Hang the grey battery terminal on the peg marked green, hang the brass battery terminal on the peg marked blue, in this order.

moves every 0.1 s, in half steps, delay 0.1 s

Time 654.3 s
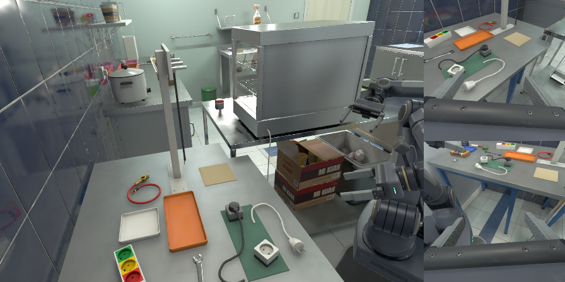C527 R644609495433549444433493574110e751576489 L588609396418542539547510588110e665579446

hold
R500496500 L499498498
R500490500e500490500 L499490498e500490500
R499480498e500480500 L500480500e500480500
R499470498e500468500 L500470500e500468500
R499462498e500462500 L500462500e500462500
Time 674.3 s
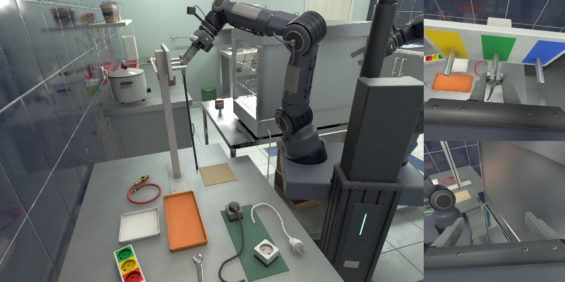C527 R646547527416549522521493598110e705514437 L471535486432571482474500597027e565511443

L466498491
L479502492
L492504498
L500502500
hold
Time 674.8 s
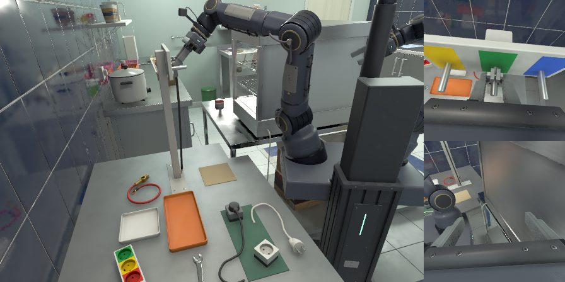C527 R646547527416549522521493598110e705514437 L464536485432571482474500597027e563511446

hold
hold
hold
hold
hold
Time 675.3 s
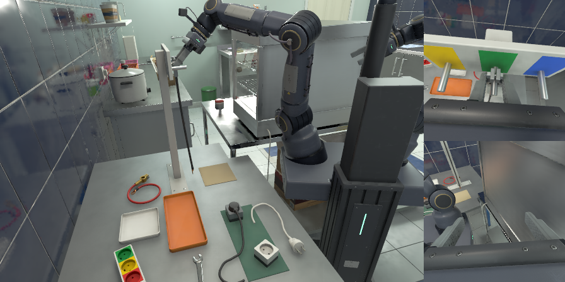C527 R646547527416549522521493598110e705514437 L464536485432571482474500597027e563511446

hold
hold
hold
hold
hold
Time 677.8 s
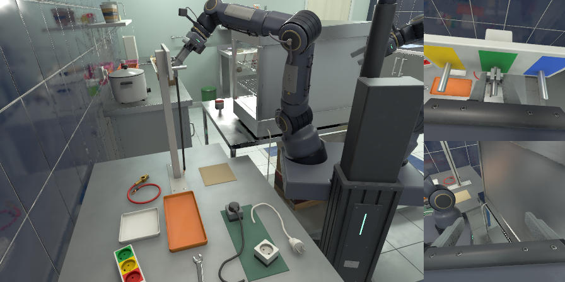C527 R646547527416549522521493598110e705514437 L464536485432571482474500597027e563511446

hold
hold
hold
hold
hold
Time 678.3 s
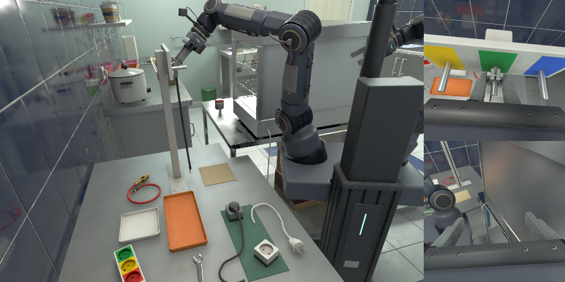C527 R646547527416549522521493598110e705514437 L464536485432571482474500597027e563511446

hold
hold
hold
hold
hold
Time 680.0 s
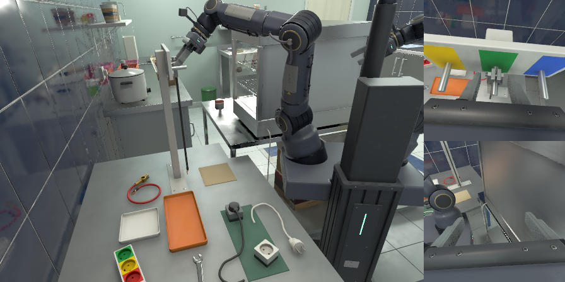C527 R646547527416549522521493598110e705514437 L465536484432571482474500597055e563511445

hold
hold
hold
L522500505
L545504511e523502488
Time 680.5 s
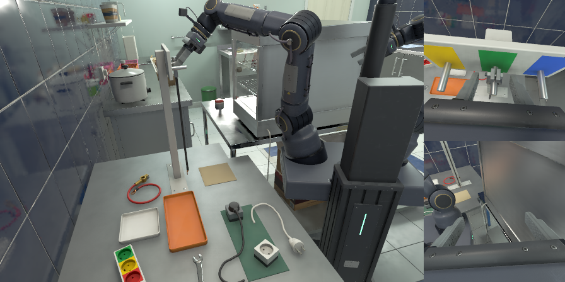C527 R646547527416549522521493598110e705514437 L465536485432571482474500597056e563511446

L562512520493504497500
L564522526486510492497
L557536530480518487500
L542546528475522483500
L527552531474522481500
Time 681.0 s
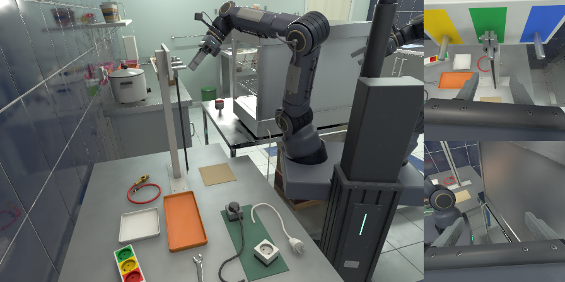C527 R646547527416549522521493598110e705514437 L479541491434573480483511598053e567511443

L516556533472522482500
L505560535472522482500
L497562533473522479500
L491562534474522478500
L485562533474522478500
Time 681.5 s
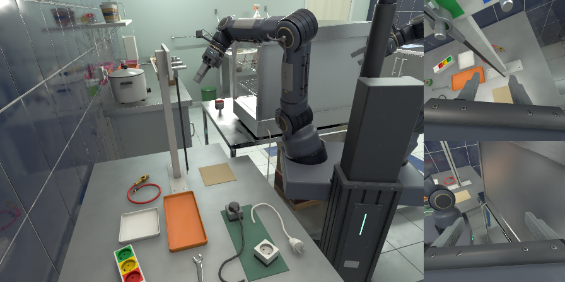C527 R646547527416549522521493597110e705514437 L482556499442577474506536593053e561510449

L480560532473522479500
L475560532474522478497
L471560533475524480497
L467556530475522480500
L462558529474522478500
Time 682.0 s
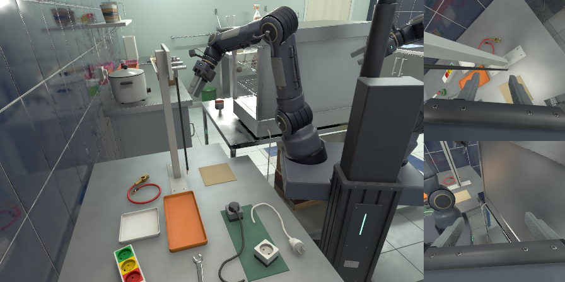C527 R646547527416549522521493597110e705514437 L475572507451580466532553579053e552507465

L457556530476522477500
L453556527476522477500
L451554527479522478500
L448554523479522478500
L445552521479522478500
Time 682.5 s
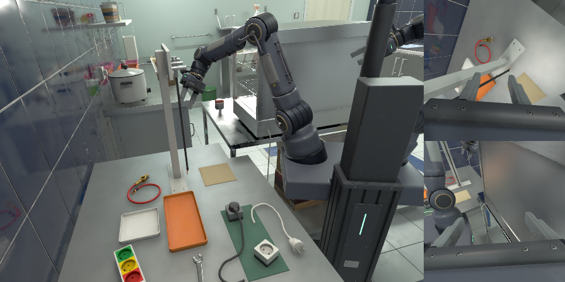C527 R646547527416549522521493597110e705514437 L464587515460581457556559558050e542510489

L440554517478524476500
L437552516479524475500
L434552511479524475500
L433550507481524477497
L432552498481524477500
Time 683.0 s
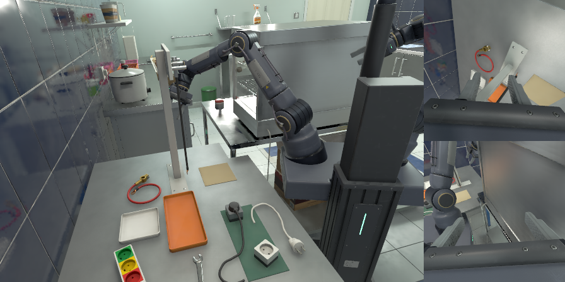C527 R646547527416549522521493597110e705514437 L448601519468580449578553533050e529523509

L428552491481526477500
L426552481482526476500
L430550471482526476500e436578500
L435550458483526477500e440570488
L444548446483526477500
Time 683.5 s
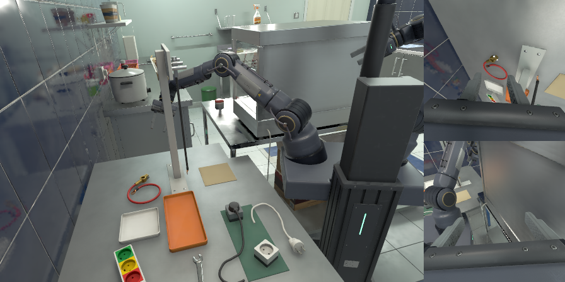C527 R646547527416549522521493598110e705514437 L429614515473577442593537506047e513543516

L454548435484528479500
L464548425484528479500
L477546420484530479500
L485546417486530478500
L492548417486530478500
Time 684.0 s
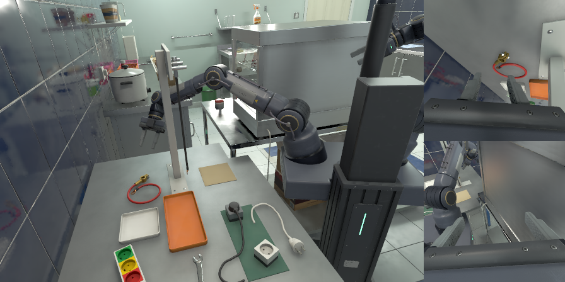C527 R646547527416549522521493598110e705514437 L419627498473573437596517479047e504554511

L499550420485530481500
L502546440488526484500
L502538458492518488500
L499522479496510493500
hold
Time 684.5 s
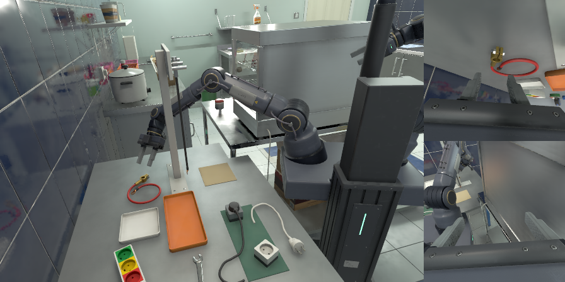C527 R646547527416549522521493598110e705514437 L418639482470571436591500458047e501555505

L502498499
hold
hold
L500514493501500502496
L499530487501500502492
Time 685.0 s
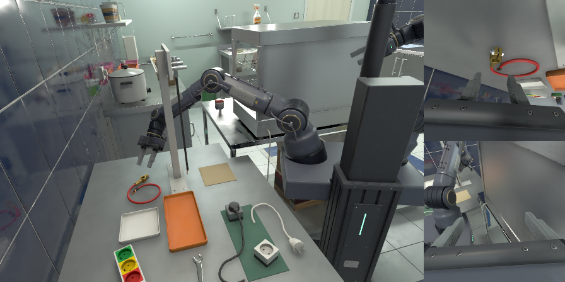C527 R646547527416549522521493598110e705514437 L418640482470571436590500457047e500556505

L497542481500500500500
L496540483e489532505
L498536485
L499528487
L496524486
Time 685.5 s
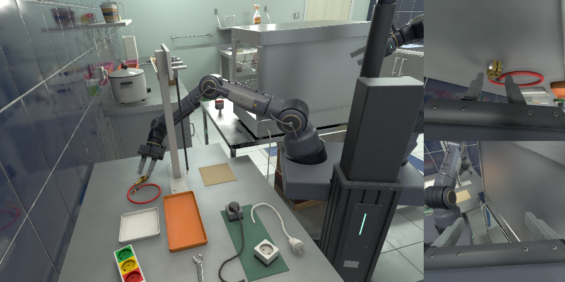C527 R646547527416549522521493598110e705514437 L417650478470571436590500457039e498562505

L497522488
L498514494
L501502497
hold
L502498499500500500462
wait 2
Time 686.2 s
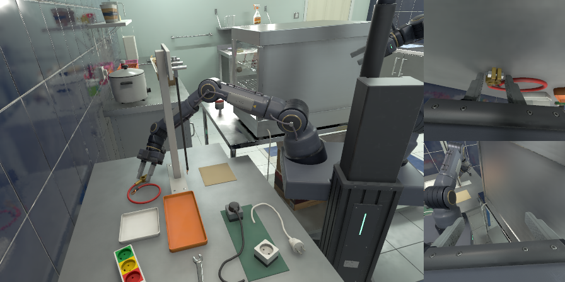C527 R646547527416549522521493598110e705514437 L416653476470571436590500457039e496565504

hold
hold
hold
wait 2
L501478502
L497452507501500502500
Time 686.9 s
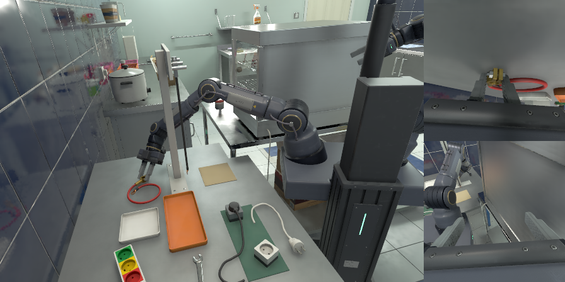C527 R646547527416549522521493598110e705514437 L416654476470571436590500457027e496566504

L488420515500502512500
L480402525498504523500
L468394535499506529500
L457394544504506533500
L452402552509502532500
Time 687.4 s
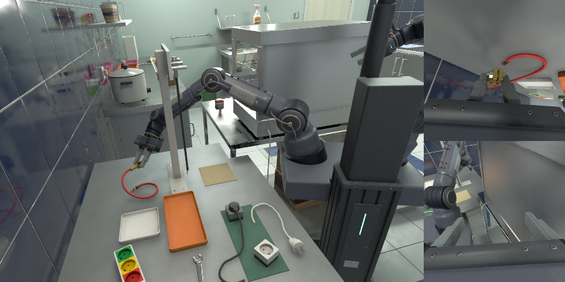C527 R646547527416549522521493598110e705514437 L412635481459566437588511455027e501554506

L452406562512500530500e515486519
L456410568516496528500
L460412575520496528500
L471416578523492525500
L479414579528490525500
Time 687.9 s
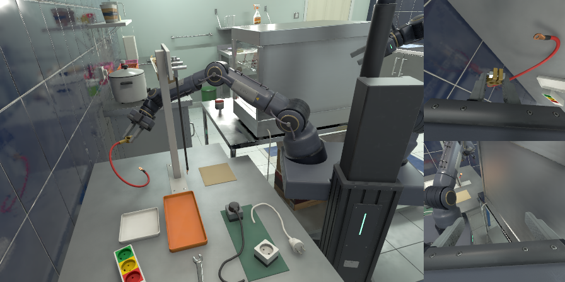C527 R646547527416549522521493598110e705514437 L400612497444561444583539459027e505550509

L493418583530488521500
L504420578532488520500
L518424574532486517500
L530426566532484517500
L541432557531482516500
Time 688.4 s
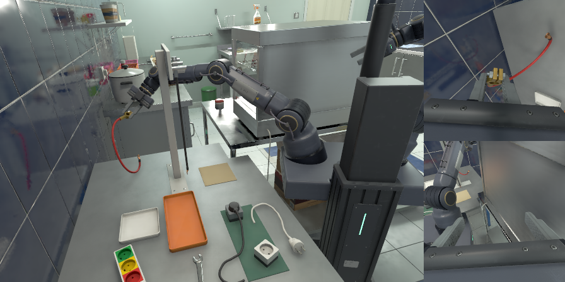C527 R646547527416549522521493598110e705514437 L399592518438564455576562482027e507548512

L548434553532482513500
L554438544532482513500
L558442539532480513500
L564444533532480513500e549444495
L566448529533480510500e550446492
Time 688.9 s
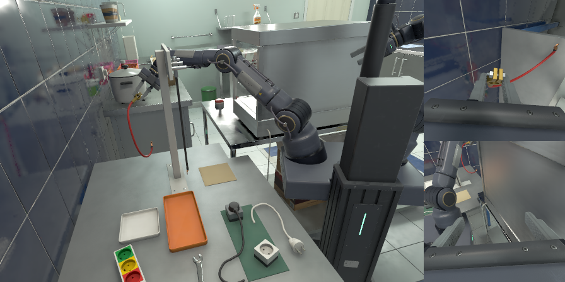C527 R646547527416549522521493598110e705514437 L411576531436568464568572513027e516536512

L568450521533478510500
L567454516533478510500
L570454513533478510500
L572456509531478508500
L570458503531478508500
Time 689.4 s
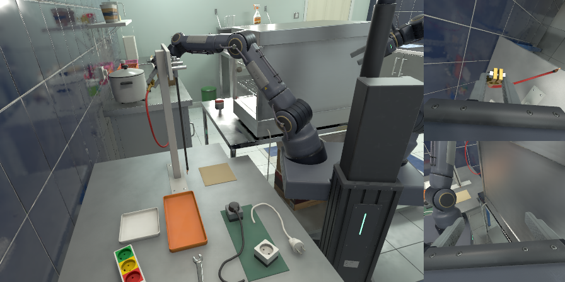C527 R646547527416549522521493598110e705514437 L428564537435571472556569546027e529522507

L569460501531478508500
L569460496531476508500
L571462495531476508500
L568464492530476507500
L568464488531476508500
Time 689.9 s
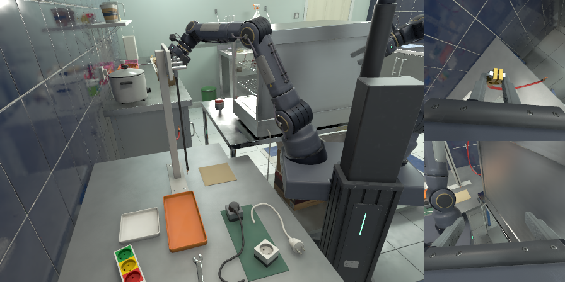C527 R646547527416549522521493598110e705514437 L445555538435573480539556573027e539513495

L567464483530476507500
L568466480530476507500
L568466476530474507500
L565468473531474508500
L562468467530474507500
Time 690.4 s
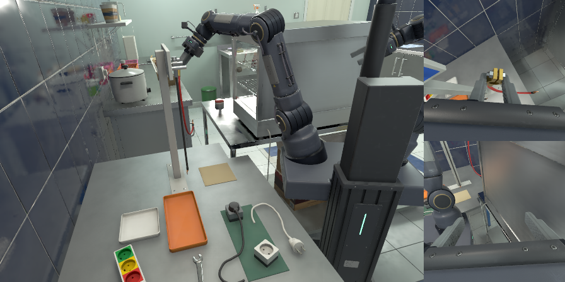C527 R646547527416549522521493598110e705514437 L462546534434573486519535592027e546508478

L561468461530474507500
L557468456530474507500
L553470450530474507500
L542472440529474505500
L526474433529474505500
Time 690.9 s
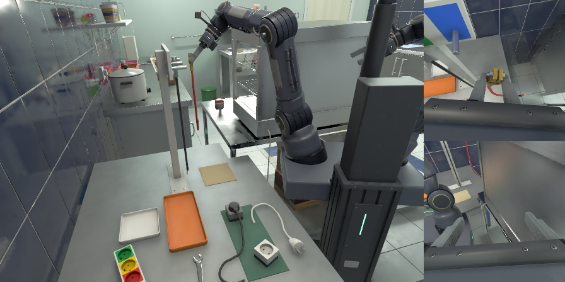C527 R646547527416549522521493598110e705514437 L477539524432572490495509600027e551508460

L498480437527474504500
L475486450522478505500
L461492465517484504500
L463496479511492502500
L476496489
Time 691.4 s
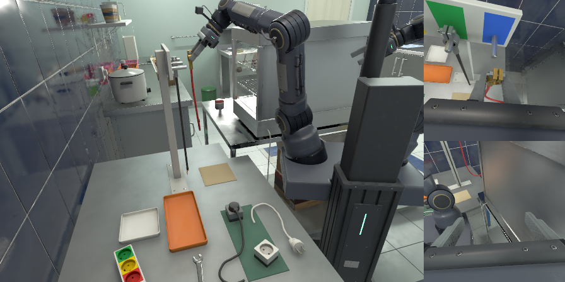C527 R646547527416549522521493598110e705514437 L475535510431572492476487596027e556510450

L491498496
L500498500
hold
hold
hold
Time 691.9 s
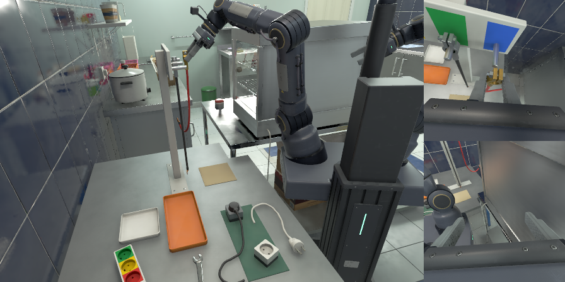C527 R646547527416549522521493598110e705514437 L472535509430572493475485596027e556510450

hold
hold
hold
hold
hold
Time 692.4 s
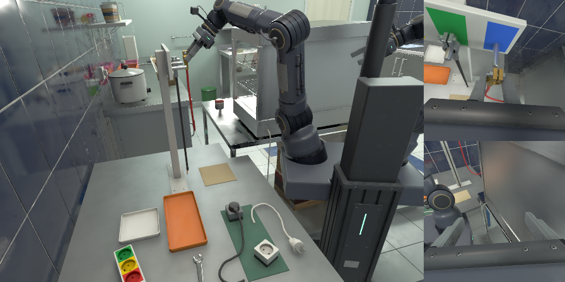C527 R646547527416549522521493598110e705514437 L472535509431572493475485596027e556510450

hold
hold
hold
hold
hold
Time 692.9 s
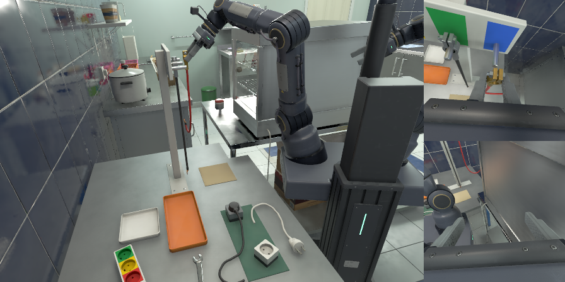C527 R646547527416549522521493598110e705514437 L472535509431572493475485596027e556510450

hold
hold
hold
hold
hold
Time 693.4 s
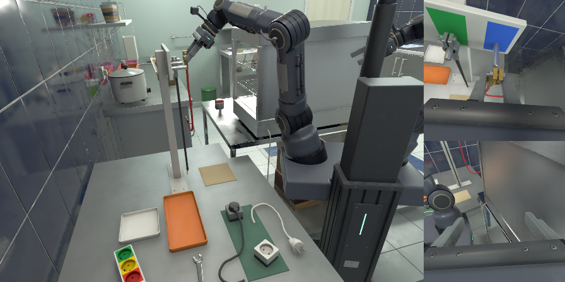C527 R646547527416549522521493598110e705514437 L472535509431572493475485596027e556510450

hold
hold
hold
hold
L491498496
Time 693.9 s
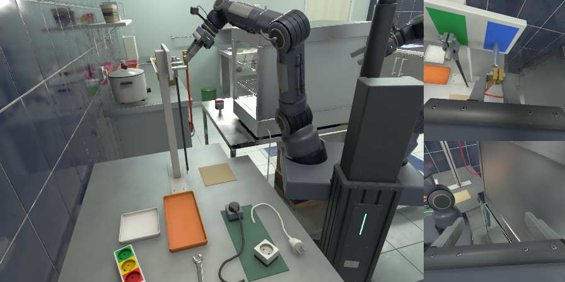C527 R646547527416549522521493598110e705514437 L472535509431572493475485596027e556510450

L481500493
L476500492
L477498493
L471498492
L469498492
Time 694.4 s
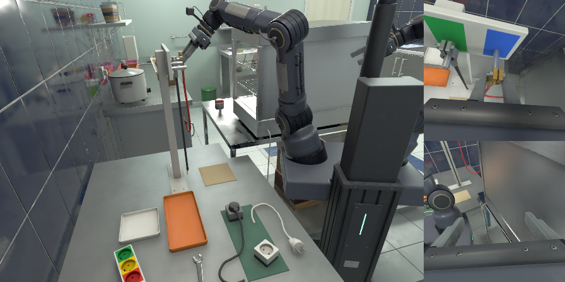C527 R646547527416549522521493598110e705514437 L468535508431572493475485596027e555510452

L465498489
L466498488
L479500492
L493502497
hold
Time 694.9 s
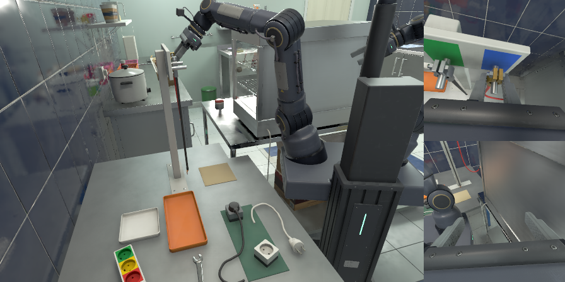C527 R646547527416549522521493598110e705514437 L460535505431572493475485596027e554509455

L502500499
hold
hold
hold
hold
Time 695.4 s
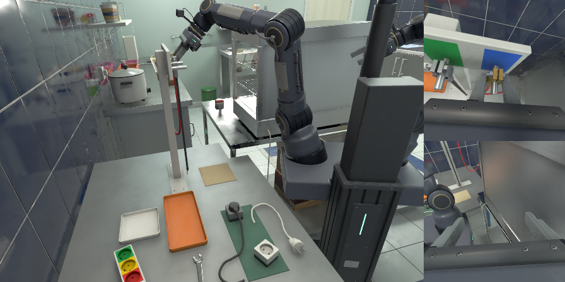C527 R646547527416549522521493598110e705514437 L460536505431572493475485596027e554509455

hold
hold
hold
hold
hold
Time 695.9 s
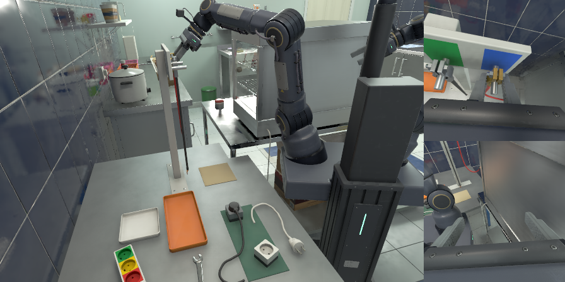C527 R646547527416549522521493598110e705514437 L460536505431572493475485596027e554509455

hold
hold
hold
L502498499500498500528
hold
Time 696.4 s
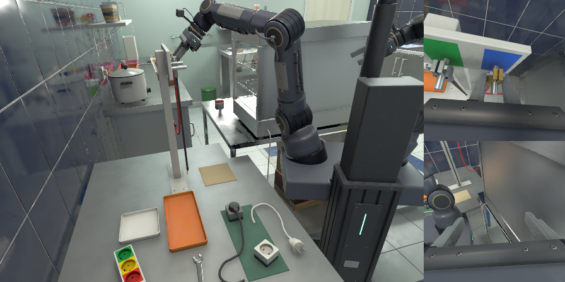C527 R646547527416549522521493598110e705514437 L460536505431572493475485596027e554509455

hold
hold
hold
hold
L508498502
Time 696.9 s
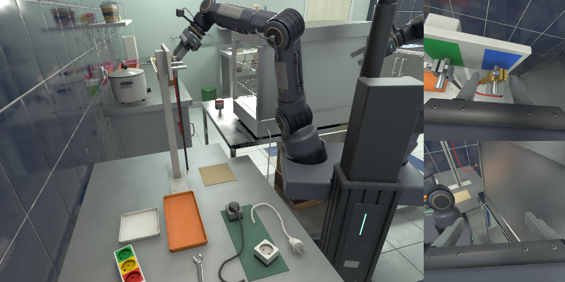C527 R646547527416549522521493598110e705514437 L460536505431572492474485595055e554509455

L525498506
L548494512
L570488517
L582480521
L582470521
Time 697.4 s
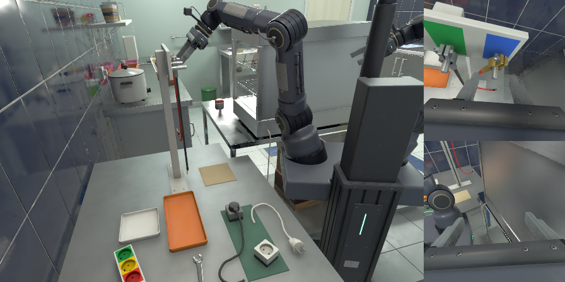C527 R646547527416549522521493598110e705514437 L468534508430571492474485595055e555510452

L575466521
L555468515
L534476509
L517488504
hold
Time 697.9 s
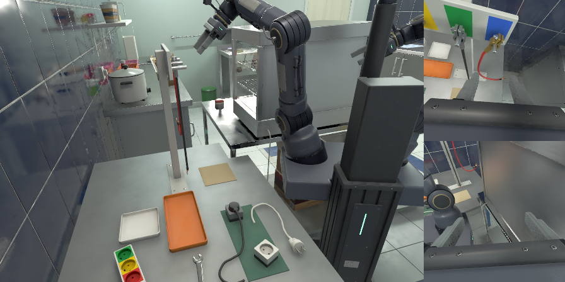C527 R646547527416549522521493598110e705514437 L484527512430571492474485595055e556510449

hold
hold
hold
hold
hold
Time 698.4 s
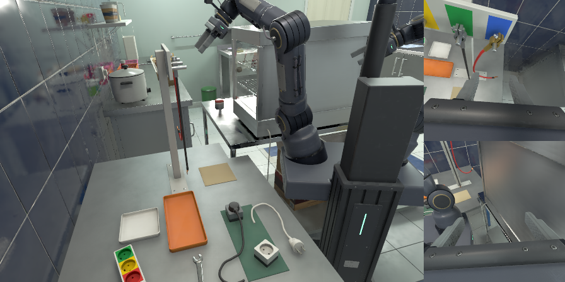C527 R646547527416549522521493598110e705514437 L485527512431572492474485595055e556510449

hold
hold
hold
hold
hold
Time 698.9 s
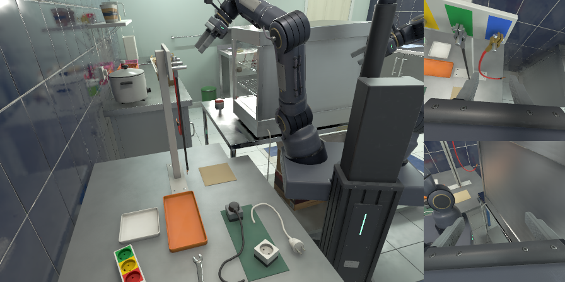C527 R646547527416549522521493598110e705514437 L485527512431572492474485595055e556510450

hold
hold
hold
hold
hold
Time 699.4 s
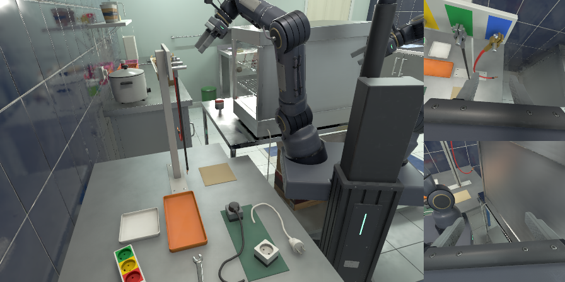C527 R646547527416549522521493598110e705514437 L485527512431572492474485595055e556510450

hold
hold
hold
hold
hold
